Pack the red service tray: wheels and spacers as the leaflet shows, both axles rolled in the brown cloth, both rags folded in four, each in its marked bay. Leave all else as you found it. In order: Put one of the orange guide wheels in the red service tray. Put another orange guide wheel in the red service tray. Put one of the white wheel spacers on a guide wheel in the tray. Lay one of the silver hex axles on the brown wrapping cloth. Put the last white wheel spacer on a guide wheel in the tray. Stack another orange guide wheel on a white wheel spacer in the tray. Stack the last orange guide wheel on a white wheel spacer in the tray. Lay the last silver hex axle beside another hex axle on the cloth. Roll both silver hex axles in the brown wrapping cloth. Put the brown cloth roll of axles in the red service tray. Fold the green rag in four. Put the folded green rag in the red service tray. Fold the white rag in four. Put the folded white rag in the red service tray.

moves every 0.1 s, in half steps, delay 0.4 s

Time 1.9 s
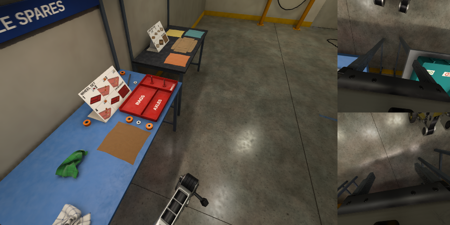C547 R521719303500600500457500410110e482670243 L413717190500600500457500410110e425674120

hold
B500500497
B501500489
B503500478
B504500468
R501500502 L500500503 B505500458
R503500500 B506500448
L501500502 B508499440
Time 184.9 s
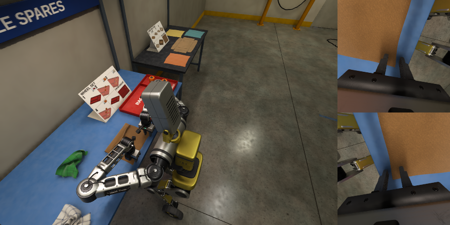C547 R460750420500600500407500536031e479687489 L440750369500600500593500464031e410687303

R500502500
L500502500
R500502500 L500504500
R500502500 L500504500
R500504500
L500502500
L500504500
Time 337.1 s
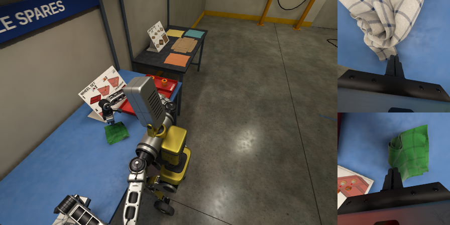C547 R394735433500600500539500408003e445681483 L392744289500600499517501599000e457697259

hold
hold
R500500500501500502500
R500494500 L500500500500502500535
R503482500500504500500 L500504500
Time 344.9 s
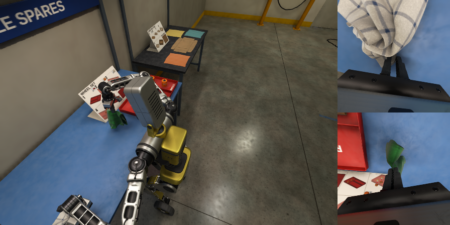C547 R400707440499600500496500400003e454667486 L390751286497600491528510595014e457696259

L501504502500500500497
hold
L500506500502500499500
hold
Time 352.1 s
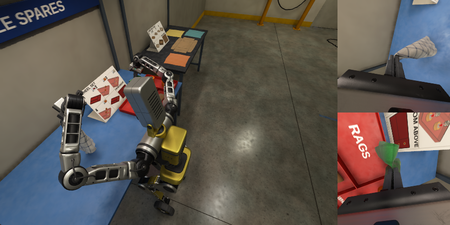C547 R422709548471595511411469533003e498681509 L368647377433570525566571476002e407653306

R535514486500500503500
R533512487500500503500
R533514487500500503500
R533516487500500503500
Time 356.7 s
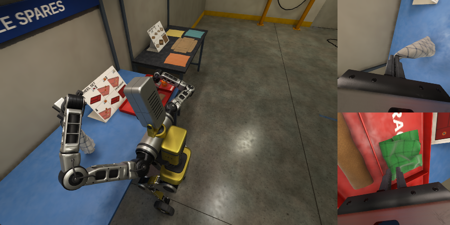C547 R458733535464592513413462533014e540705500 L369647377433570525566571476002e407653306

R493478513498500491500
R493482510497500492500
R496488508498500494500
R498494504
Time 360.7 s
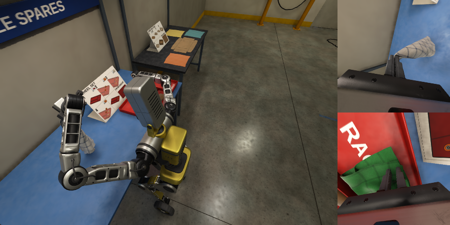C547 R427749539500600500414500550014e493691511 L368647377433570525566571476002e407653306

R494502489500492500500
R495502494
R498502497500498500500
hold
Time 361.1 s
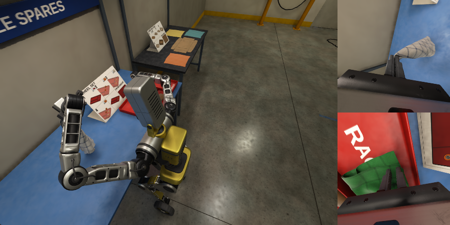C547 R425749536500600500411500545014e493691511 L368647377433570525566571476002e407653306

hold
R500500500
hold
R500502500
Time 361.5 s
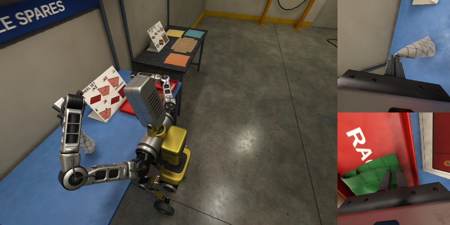C547 R425749535500600500409500542014e493691510 L368647377433570525566571476002e407653306

R500504500
R500504500
R500504500
hold
R500506500
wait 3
R498504494500496500500
R496504488500494500500
R495504486500492500500
R495504486500492500500
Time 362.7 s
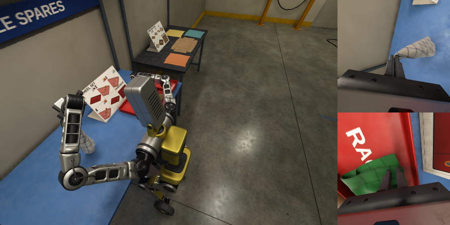C547 R425749535500600500409500542014e493691510 L369647377433570525566571476002e407653306

R496504485500492500500
R496504485500494500500
R497504487500494500500
R495504486497492500500
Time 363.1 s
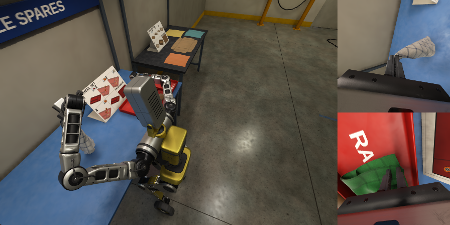C547 R424749533500600501407499538014e493691510 L369647377433570525566571476002e407653306

R495504486497492500500
R496504488500494500500
R498504491500496500500
hold
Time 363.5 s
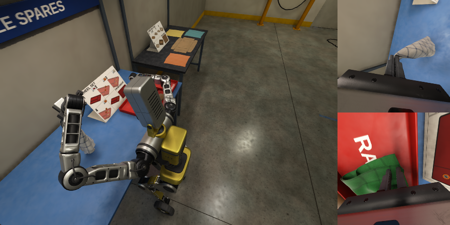C547 R423749530500600501406499533014e493691511 L369647377433570525566571476002e407653306

hold
hold
R502504506500504500500
R504504512500508500500
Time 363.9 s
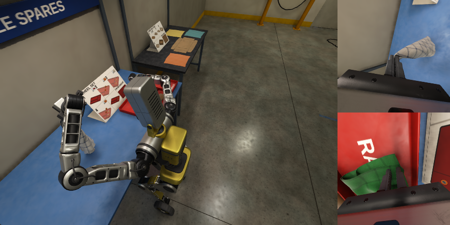C547 R422749528500600500404499529014e493691510 L369647377433570525566571476002e407653306

R505504516500508500500
R505504516500508500500
R505504516500510500500
R506504518500510500500
R506504518500510500500
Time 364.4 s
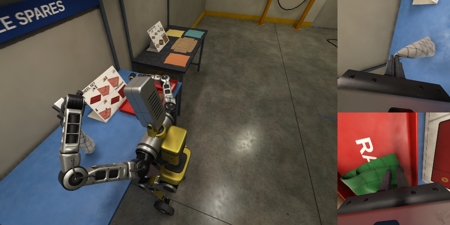C547 R423749529499600500405499532014e493691510 L369647376433570525566571476002e407653306

R505506516502510499500
R505506516500510497500
R507504515499508498500
R506504511
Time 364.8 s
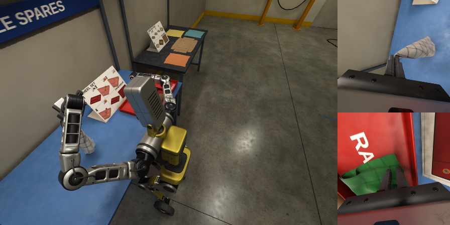C547 R424749533499600500408499539014e493692510 L369647377433570525566571476002e407653306

hold
hold
hold
R501490502500506500540
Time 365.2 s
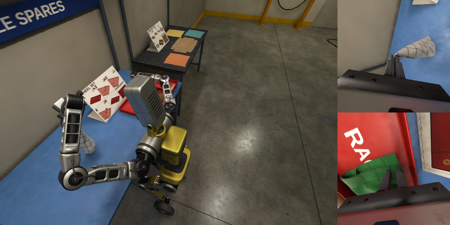C547 R424749536500600500410500544014e492692510 L368647377433570525566571476002e407653306

R504478505502514499540
R505466506502520499540
R505458506500526500510
R508464507500530500500
R509476508500534500500
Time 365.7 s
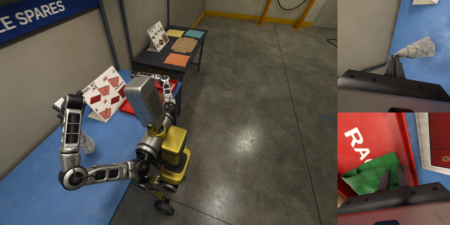C547 R425748536500600500412500547035e492691510 L368647377433570525566571476002e407653306

R511486511500536500500
R511488511500536500500
R511488511500536500500
R509488511500536500500
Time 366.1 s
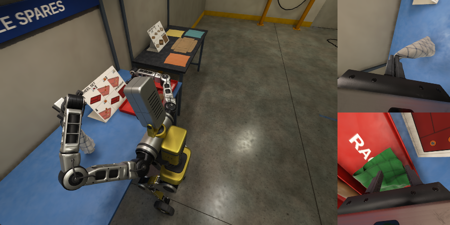C547 R426741538500600500421500562061e493689510 L368647377433570525566571476002e407653306

R509488511500536500500
R510488510500536500500
R511488511500536500500
R511490511500536500500
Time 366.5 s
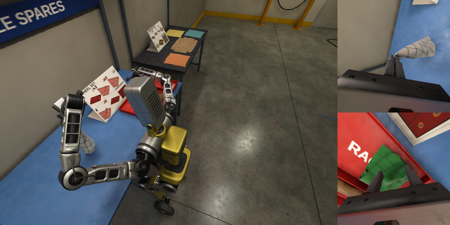C547 R429737540500600500444500583061e494689510 L368647377433570525566571476002e407653306

R510490510500536500500
R510490510500536500500
R509494511500536500500
R507498512500536500500
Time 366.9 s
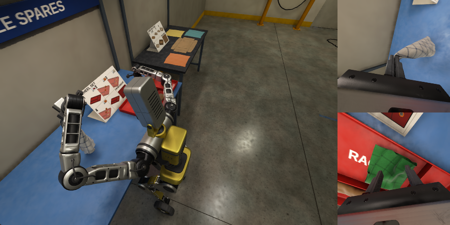C547 R431735543500600500469500595061e495688510 L369647377433570525566571476002e407653306

R506500511500534500500
R507500510500534500500
R507500510502536499500e502494499
R507500510500536500500e500492500
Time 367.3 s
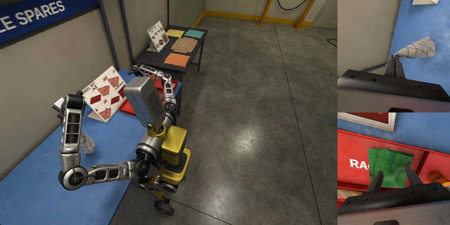C547 R433733545500600500497500600061e495688510 L369647377433570525566571476002e407653306

R506500508500528500500
R505500506500518500500
hold
R500500500500502500500
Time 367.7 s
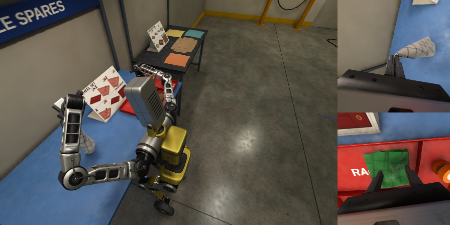C547 R434733547500600500524499597061e496688510 L368647377433570525566571476002e407653306

hold
hold
hold
hold
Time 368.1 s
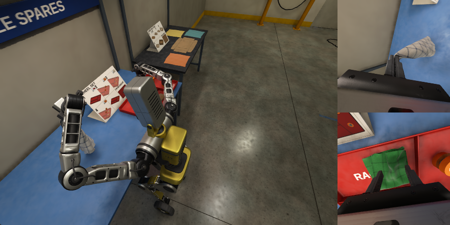C547 R435733548500600500535500594061e496687510 L368647377433570525566571476002e407653306

R500502500
R497512500
R494522499
R490534500
R488544501
R488548501
R489546499
R492536499
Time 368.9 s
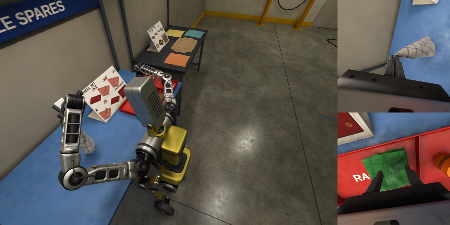C547 R435736548500600500535500594061e495688510 L368647377433570525566571476002e407653306

R494524499
hold
R500504500
hold
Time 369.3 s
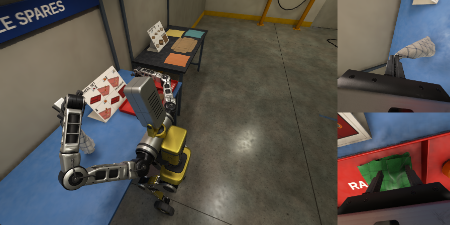C547 R432746548501600500535500594061e493691511 L368647377433570525566571476002e407653306

R500500500
hold
hold
R500502500
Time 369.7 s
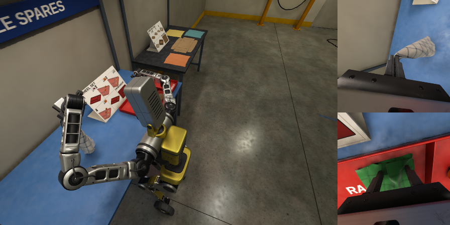C547 R431749548500600500535500594061e493692511 L368647377433570525566571476002e407653306

R500506500
hold
R500502500500500500503
R501504502500500500503
R501504502500500500497
R500504500
hold
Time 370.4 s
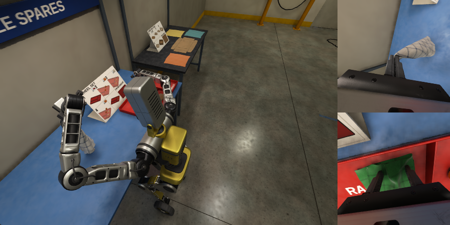C547 R431749548500600500535500594061e493692511 L369647377433570525566571476002e407653306

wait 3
R500504497500500500538
R497504492
R496504488
R496504488
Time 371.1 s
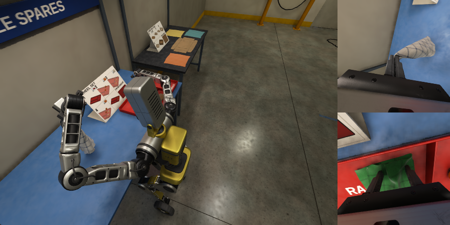C547 R431749548500600500535500594060e493692511 L369647377433570525566571476002e407653306

R496504488
R495504486
R497504490
R499504496
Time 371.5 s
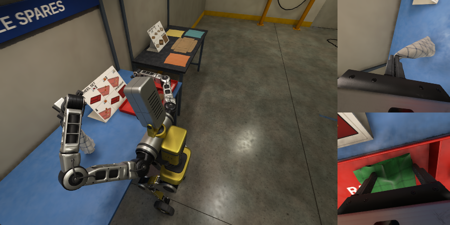C547 R430749546500600500535500594098e493692511 L369647377433570525566571476002e407653306

hold
hold
R501504504
R503504510
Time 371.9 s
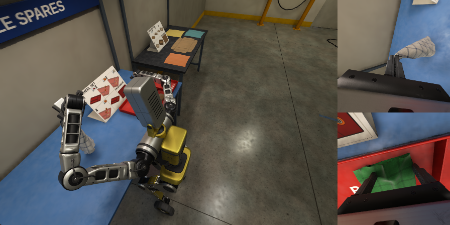C547 R430750544500600500535500594098e494692511 L369647377433570525566571476002e407653306

R505504516
R507504520
R507504520502500499497
R507504520502500499496
R507504515
R505504509502500499503
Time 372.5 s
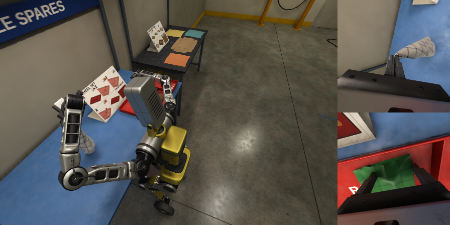C547 R430750546500600500535501594099e493692511 L369647376433570525566571476002e407653306

hold
R501504502
hold
hold
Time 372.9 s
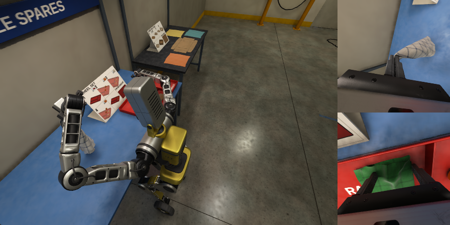C547 R431750549500600499535501594095e492692511 L369647377433570525566571476002e407653306

hold
R501488502
R503474500
R502460499
R504450495502498499500
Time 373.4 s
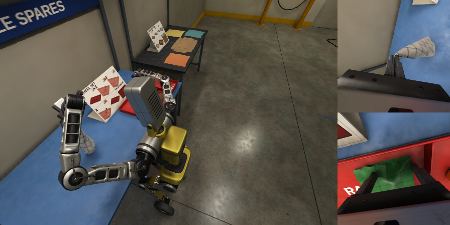C547 R432750550500600500535501594098e492693511 L369647377433570525566571476002e407653306

R504450489502490499500
R507456482502480499500
R507460477500474500500
R508462471500474500500
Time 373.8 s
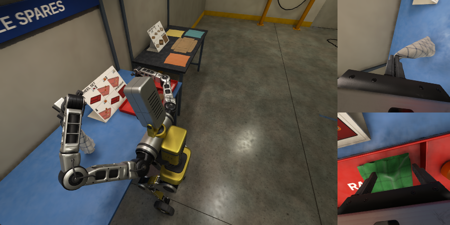C547 R432743549500600500534500594098e493691510 L368647377433570525566571476002e407653306

R507464470500474500500
R506466472499472498500
R506464472499472498500
R506466472500474500500
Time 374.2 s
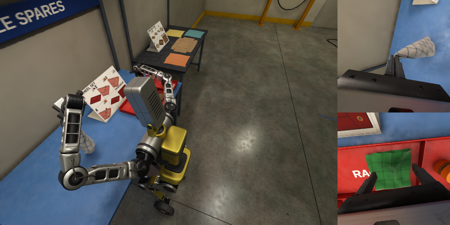C547 R434733545500600501520499598098e496688510 L368647377433570525566571476002e407653306

R506472478500480500500
R503482485499486498500
R501492492
R500498497
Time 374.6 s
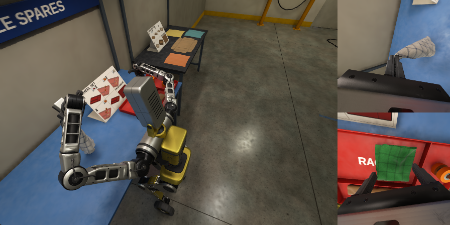C547 R435725539500600501499499600098e499687510 L368647377433570525566571476002e407653306

hold
hold
hold
R500500500
